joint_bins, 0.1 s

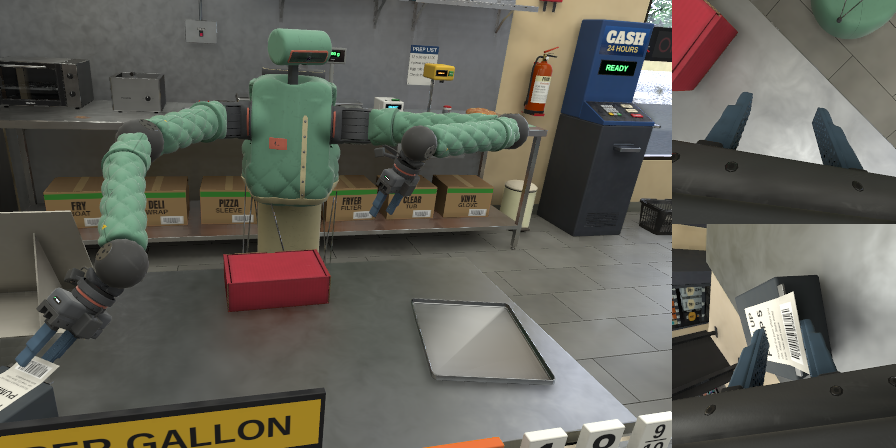R joints 96 18 -121 39 66 -65 -22, 1177 -399 894, 45 -60 -66, -63 31 -71, 34. L joints 104 61 -97 114 117 -83 91, 665 262 996, -17 -32 -93, -65 74 -14, 62. Torso joints 560. Base. Camera 1876 30 1445, -92 8 -38, 6 100 6

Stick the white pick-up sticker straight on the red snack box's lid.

128 128 128 128 128 128 128 0 128 128 128 128 128 128 128 144 128 128 128 128
